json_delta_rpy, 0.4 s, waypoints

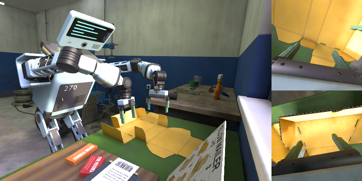R 550 27 60, 21 1 -98, -2 100 1, 100. L 660 181 103, 6 -10 -99, -100 -1 -6, 110. Base. Camera 1008 -647 375, -52 84 -18, 84 54 5

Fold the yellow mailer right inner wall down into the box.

{"right": {"position": {"x": 0.0, "y": -4.3, "z": 27.6}, "grip": 0.86}, "left": {"position": {"x": -16.4, "y": -10.4, "z": -7.5}, "rotation": {"roll": 2.8, "pitch": 1.6, "yaw": -2.6}, "grip": 0.64}, "base": {"forward": -0.1, "left": 0.0, "turn_left": 0.0}}
